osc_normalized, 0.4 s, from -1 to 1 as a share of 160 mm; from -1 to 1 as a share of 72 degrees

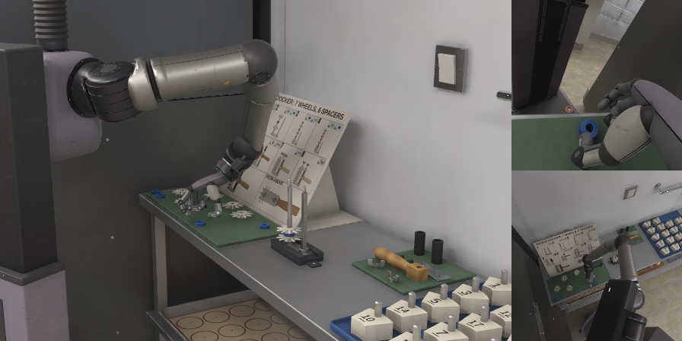R 309 -160 26, -34 -15 -93, -43 90 1, 23, tips 13 15 91, 13 64 92, 5 36 62, -8 34 55. Base. Camera -977 -1277 593, 78 58 -26, 60 -80 0

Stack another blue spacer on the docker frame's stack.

[-0.001, 0.000, -0.090, 0.000, 0.000, 0.000, 0.51, 0.000, 0.001, 0.003, 0.003, 0.005, 0.004, 0.000, 0.001, -0.001, 0.000, 0.002, 0.002, 0.000, 0.000, 0.000]
